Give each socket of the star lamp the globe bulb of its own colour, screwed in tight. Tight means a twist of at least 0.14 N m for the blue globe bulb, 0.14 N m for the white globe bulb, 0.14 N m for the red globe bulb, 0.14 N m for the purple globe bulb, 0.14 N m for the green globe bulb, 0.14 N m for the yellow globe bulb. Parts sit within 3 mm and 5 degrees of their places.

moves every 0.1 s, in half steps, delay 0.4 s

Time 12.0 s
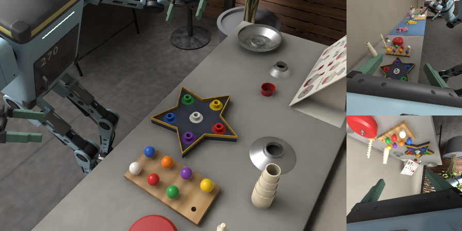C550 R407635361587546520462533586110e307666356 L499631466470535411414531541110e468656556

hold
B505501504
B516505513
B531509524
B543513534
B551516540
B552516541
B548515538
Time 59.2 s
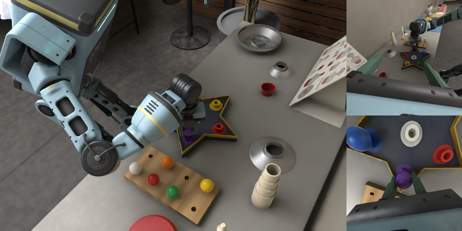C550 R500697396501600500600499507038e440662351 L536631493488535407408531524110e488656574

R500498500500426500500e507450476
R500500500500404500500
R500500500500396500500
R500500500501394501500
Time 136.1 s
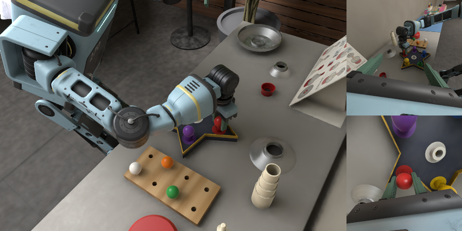C550 R529698405501600500458500591038e462648365 L536631493488535407408531524110e488656574

R500500500500606500500
R500500500500606500500
R500500500500608500500
R500500500500604500500
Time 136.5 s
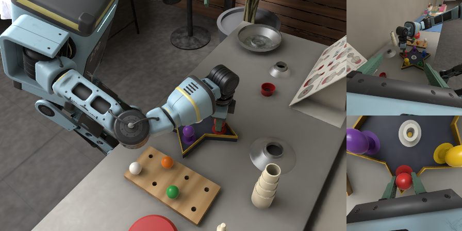C550 R529699405501600500538499593038e461652366 L536631493488535407408531524110e488656574

R500500500500586500500
R499502501500564500500
R500502500500536500500
hold
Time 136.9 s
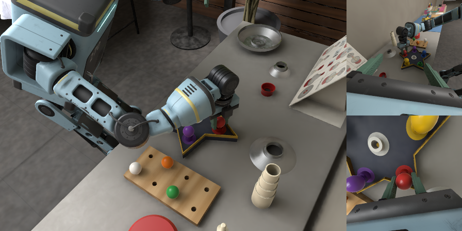C550 R529699405501600501593499537038e461656368 L536631493488535407408531524110e488656574

hold
R499502499500504500522
hold
hold
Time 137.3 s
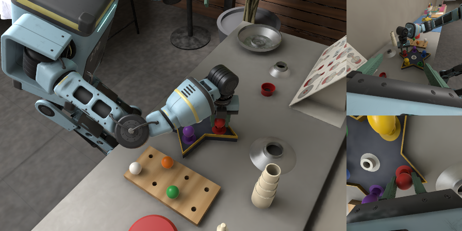C550 R529699405501600501600499491038e460658370 L536631493488535407408531524110e488656574

hold
R501498501
R501494501500496500500
R500486500500488500500
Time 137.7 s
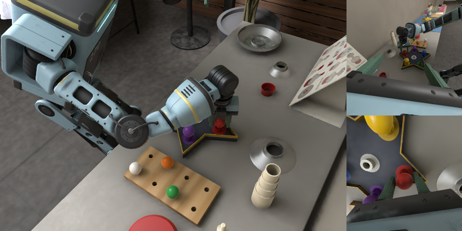C550 R529699404501600501599499489055e460658370 L536631493488535407408531524110e488656574

R500474500500466500500
R500462500500440500500e510460485
R499448499500418500500e513446479
R494438494500404500500e509436472
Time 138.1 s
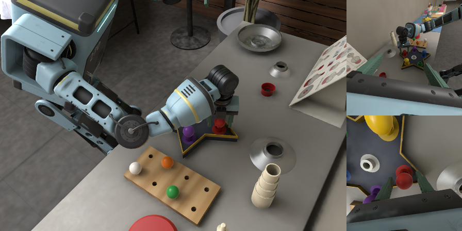C550 R529698405501600501599499490060e460658370 L536631493488535407408531524110e488656574

R473440484500396500500e492440455
R449448471500396500500e468444436
R430470462500396500500e453464431
R423486458500396500500e442482434
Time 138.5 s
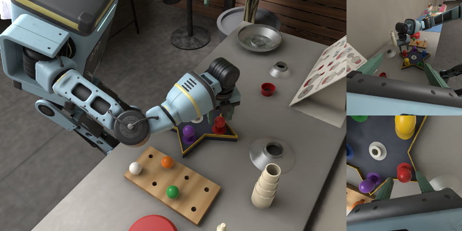C550 R529690404501600501595499532060e462651366 L536631493488535407408531524110e488656574

R419498456499396501500
R420498455499396501500
R419500454500396503500
R419500454500396503500
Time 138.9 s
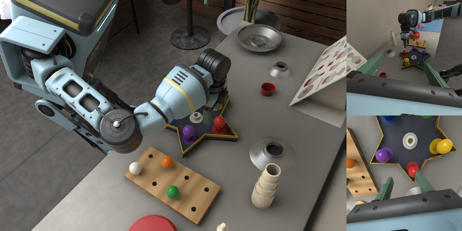C550 R519679399502600500544499590060e457639354 L536631493488535407408531524110e488656574

R420500455500396500500
R419500456501396501500
R420500455500396503500
R420500455499396501500
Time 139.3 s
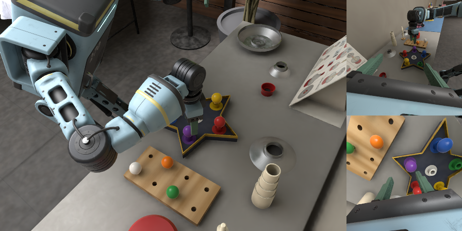C550 R501679389501600499466501594060e441637341 L536631493488535407408531524110e488656574

R421500456499398501500
R423500458500400503500
R428504461500402503500
R434508464499402501500
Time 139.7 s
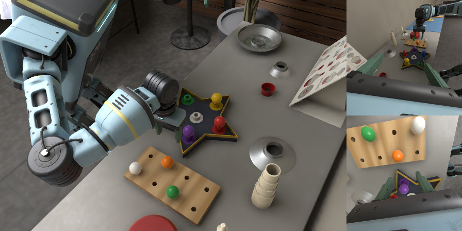C550 R483679379501600500409501542060e422634331 L536631493488535407408531524110e488656574

R445518470499402501500
R458528477500404503500
R475534486501424501500
R490534493500450500500
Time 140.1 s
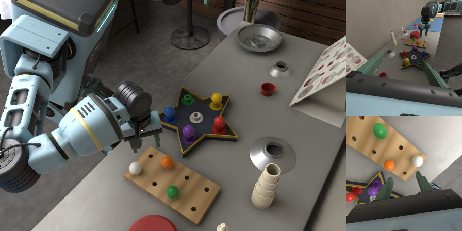C550 R466680369501600499406501467060e401627327 L536631493488535407408531524110e488656574

R497526497499474501500
R500516500
R501508501
hold
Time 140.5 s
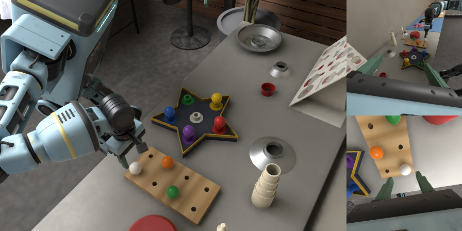C550 R456685364501600499448500415060e388623327 L536631493488535407408531524110e488656574

hold
hold
hold
R500508500
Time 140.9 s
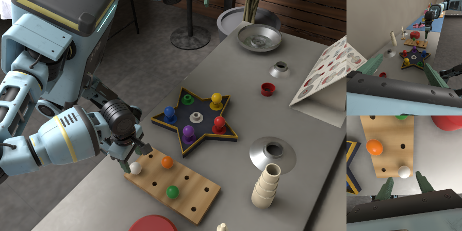C550 R456689364501600499458499409060e389623327 L536631493488535407408531524110e488656574

R500518500
R499534499
R499544499
R500544500
R500538500
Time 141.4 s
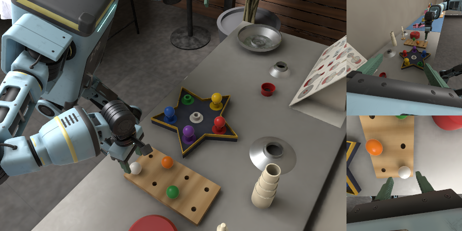C550 R456691364501600499458499409060e389624327 L536631493488535407408531524110e488656574

R499528501
R500516500
R500508500
R500502500
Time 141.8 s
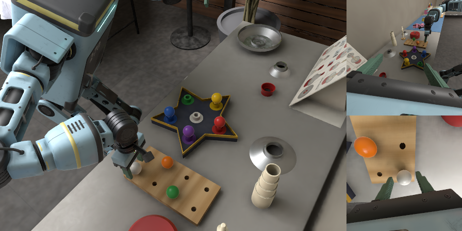C550 R456700364501600499458499409060e390626327 L536631493488535407408531524110e488656574

hold
hold
R500500500500500500472
hold
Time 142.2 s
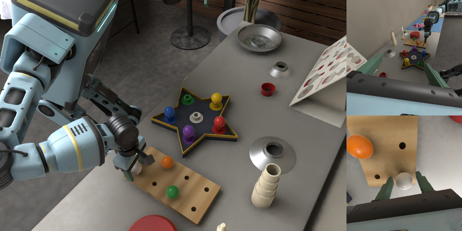C550 R456703364501600499457499410060e391627327 L536631493488535407408531524110e488656574

hold
hold
hold
R500500500500500500493
R500494500500500500504
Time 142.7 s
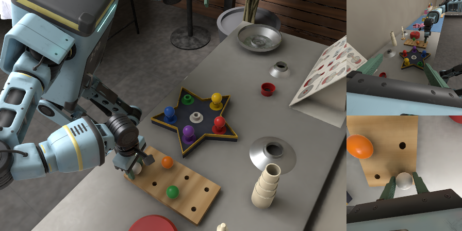C550 R456703364501600499457499409039e391627327 L536631493488535407408531524110e488656574

R500484500
R500466500500496500500
R500444500500490500500
R507424507500484500500
R518414519501476501500
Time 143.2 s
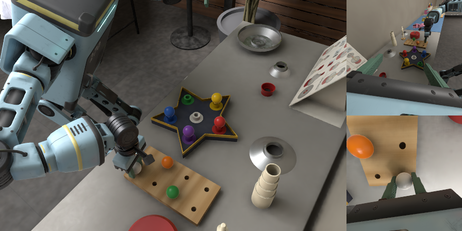C550 R456702364501600499458499409038e391627327 L536631493488535407408531524110e488656574

R536422537501472501500e548510495
R554444556500472500500e585524498
R567466569500472500500e613534507
R573486575501470501500e623536517
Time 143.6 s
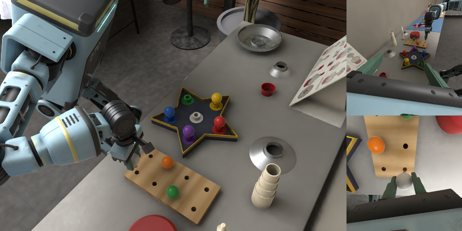C550 R457688365501600499466499406038e389624327 L536631493488535407408531524110e488656574

R574496576500470500500
R574498576500472500500
R574500576501472499500
R574502576501472499500
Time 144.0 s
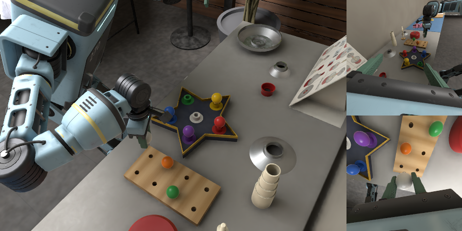C550 R469677378501600499488499401038e407629328 L536631493488535407408531524110e488656574

R572502577501470499500
R574500576501470499500
R571502573500472500500
R567506572500474500500e574488565
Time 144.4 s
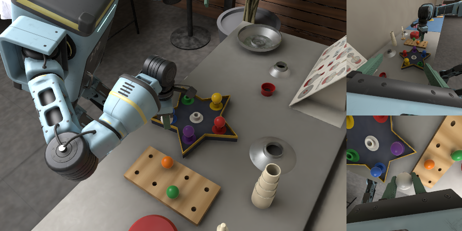C550 R485677395501600500510500401038e432635336 L536631493488535407408531524110e488656574

R557518559500478497500e554480550
R539534540500484497500e532496533
R520540520501492499500
R507530507
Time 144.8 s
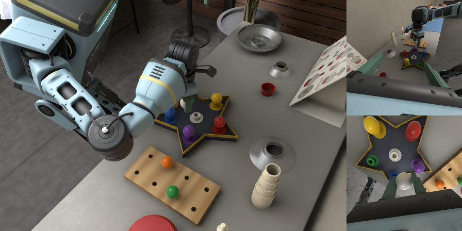C550 R501677412500600500532500405038e453638350 L536631493488535407408531524110e488656574

R503516500
R499506499
R499502499
hold
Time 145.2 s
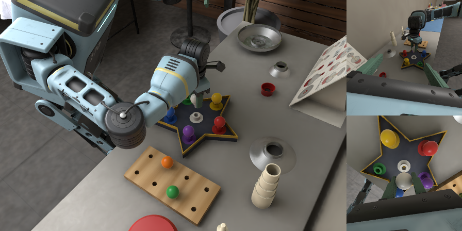C550 R508684419501600500542500409038e461637358 L536631493488535407408531524110e488656574

R500500500
hold
R500498500500498500500
hold
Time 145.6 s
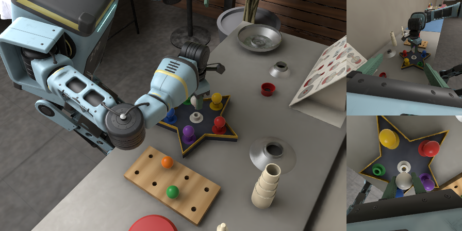C550 R508685419501600500541500409038e461638358 L536631493488535407408531524110e488656574

R500500500500500500500
R500506500
R499514501
R499522501500502500500
R500532500
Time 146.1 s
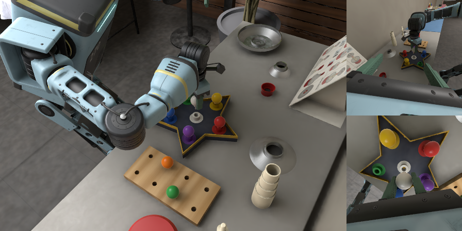C550 R508685419501600500542500409038e461638358 L536631493488535407408531524110e488656574

R500536500500502500500
R499532501
R500524500
R499520499
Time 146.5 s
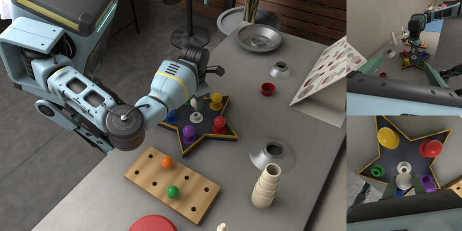C550 R508689419501600500541500409038e461639358 L536631493488535407408531524110e488656574

R500514500
R500508500
R500504500
hold
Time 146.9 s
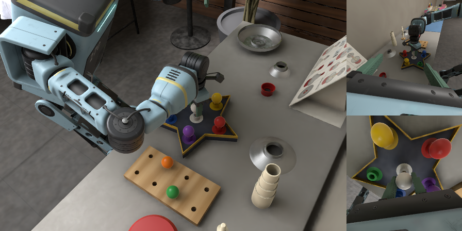C550 R508695420501600500540500409038e460643359 L536631493488535407408531524110e488656574

hold
R500504500500524500500
R500504500500550500500
R500504500500576500500
R500504500500596500500
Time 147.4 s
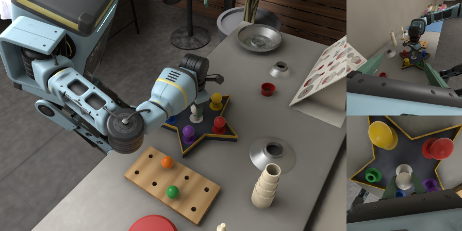C550 R508697419501600500540500409038e460643359 L536631493488535407408531524110e488656574

R500504500500606500500
R500504500500608500500
R500504500500608500500
R500504500500608500500
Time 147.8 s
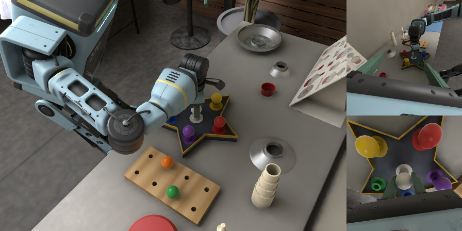C550 R508697420501600500497500400038e459645359 L536631493488535407408531524110e488656574

R500504500500608500500
R500504500501608499500
R500504500501610499500
R500504500500610500500
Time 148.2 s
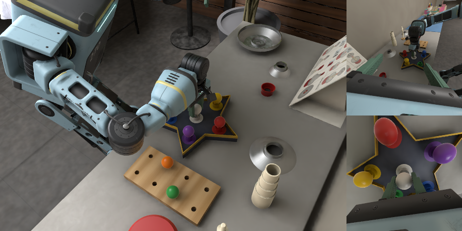C550 R508697420501600500426501433038e459648360 L536631493488535407408531524110e488656574

R500504500500608500500
R500504500501608499500
R499504499500608500500
R499502499500608500500
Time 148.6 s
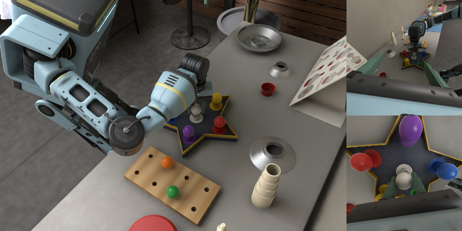C550 R509697420501600500400501509038e458652362 L536631493488535407408531524110e488656574

R499502499500608500500
R499502499500608500500
R499502499500608500500
R499502499500608500500
